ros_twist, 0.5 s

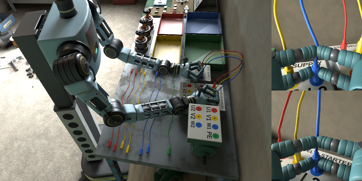R 659 -130 99, 97 22 -3, 22 -98 -3, 0, tips 19 -6 108, 19 6 109, -19 9 107, -19 -10 107. L 639 21 99, 94 -34 -3, -35 -94 -7, 0, tips 19 5 108, 19 -5 108, -19 -11 108, -19 9 107. Base. Camera 284 -753 894, -2 66 -75, 99 -7 -9

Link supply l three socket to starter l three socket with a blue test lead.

right_twist: {linear: {x: -0.001, y: -0.001, z: 0.005}, angular: {x: 0.00, y: 0.00, z: 0.00}}
right_gripper: {position: 0.000}
right_thumb: {thumb_x: 0.000, thumb_y: 0.000, thumb_z: 0.000}
right_index: {index_x: 0.000, index_y: 0.000, index_z: 0.000}
right_middle: {middle_x: 0.000, middle_y: 0.000, middle_z: 0.000}
right_ring: {ring_x: 0.000, ring_y: 0.000, ring_z: 0.000}
left_twist: {linear: {x: -0.001, y: 0.000, z: 0.006}, angular: {x: 0.00, y: 0.00, z: 0.00}}
left_gripper: {position: 0.000}
left_thumb: {thumb_x: 0.000, thumb_y: 0.000, thumb_z: 0.000}
left_index: {index_x: 0.000, index_y: 0.000, index_z: 0.000}
left_middle: {middle_x: 0.000, middle_y: 0.000, middle_z: 0.000}
left_ring: {ring_x: 0.000, ring_y: 0.000, ring_z: 0.000}
cmd_vel: {linear: {x: 0.000, y: 0.000}, angular: {z: 0.000}}
